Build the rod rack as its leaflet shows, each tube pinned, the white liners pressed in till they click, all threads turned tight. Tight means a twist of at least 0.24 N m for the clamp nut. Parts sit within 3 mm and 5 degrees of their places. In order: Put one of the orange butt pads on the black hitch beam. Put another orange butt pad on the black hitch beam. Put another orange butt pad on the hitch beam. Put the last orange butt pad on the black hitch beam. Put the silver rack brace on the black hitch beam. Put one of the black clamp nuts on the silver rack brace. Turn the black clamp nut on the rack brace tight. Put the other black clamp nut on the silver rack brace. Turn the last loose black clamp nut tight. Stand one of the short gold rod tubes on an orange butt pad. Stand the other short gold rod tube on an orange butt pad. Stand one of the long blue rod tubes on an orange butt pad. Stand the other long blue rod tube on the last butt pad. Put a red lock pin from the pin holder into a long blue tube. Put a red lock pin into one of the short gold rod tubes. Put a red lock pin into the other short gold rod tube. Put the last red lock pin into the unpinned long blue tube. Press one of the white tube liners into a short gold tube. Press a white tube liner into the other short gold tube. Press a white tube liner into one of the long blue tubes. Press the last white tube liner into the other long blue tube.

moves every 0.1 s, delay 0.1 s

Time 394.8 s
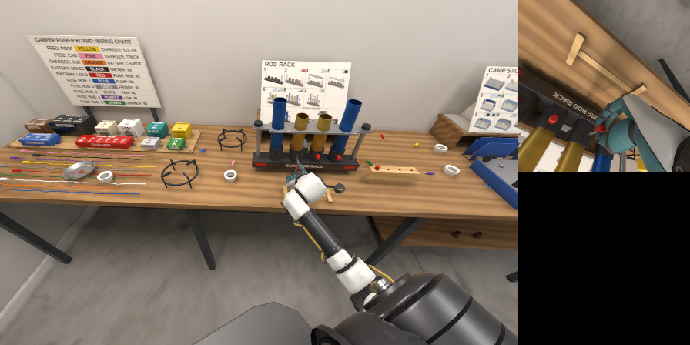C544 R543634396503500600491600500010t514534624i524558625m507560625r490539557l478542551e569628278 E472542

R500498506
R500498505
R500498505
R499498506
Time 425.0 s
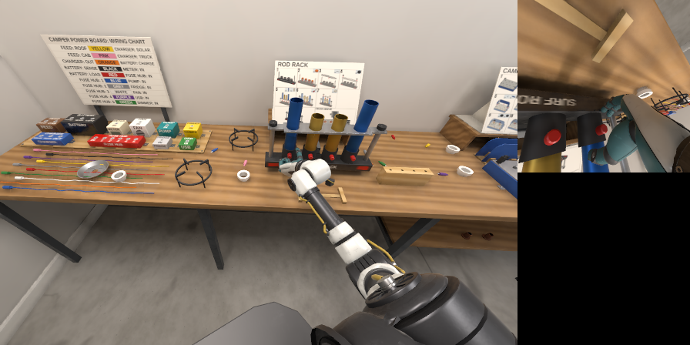C544 R537634415499501600443582498073t515503625i524591625m506590625r490539564l479538558e569622291 E472542

Ri500499500
Ri500499500l500500501
hold
R499498491
R499498479
R497497470498501501500
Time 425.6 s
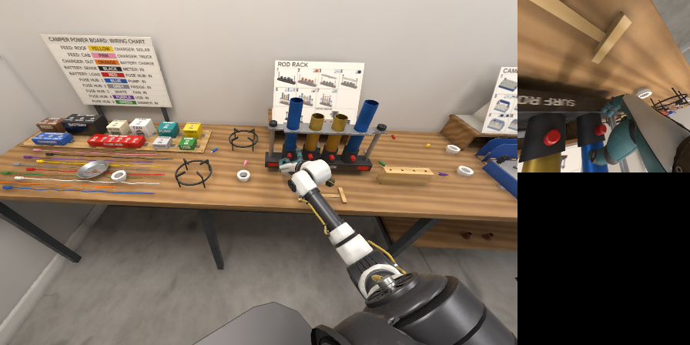C544 R536635413499502600443582498072t515504625i524591625m506590625r490540566l479539560e570622291 E472542

R496494470495504503500
R493490478492507507500
R492488489488509509500
R490487497486510510500
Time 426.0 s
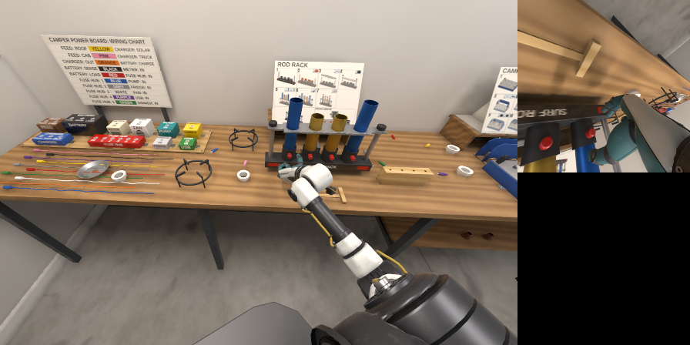C544 R535633403505509599438578496072t515504625i524591625m506590625r490540566l479539560e574623285 E472542

R490487501485511511500
R489487501485512511500
R489487501485512511500
R488488501484511511500
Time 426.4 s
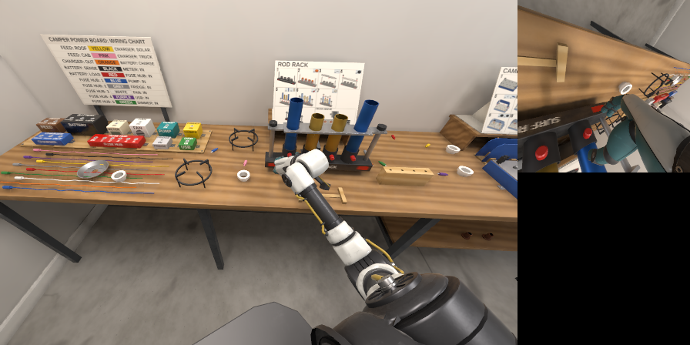C544 R533630403515527595428569492072t515504625i524591625m506590625r490540566l479539560e569622291 E472542

R489488501484511511500
R489488502485511511500
R489489501485511511500
R489489502485511511500
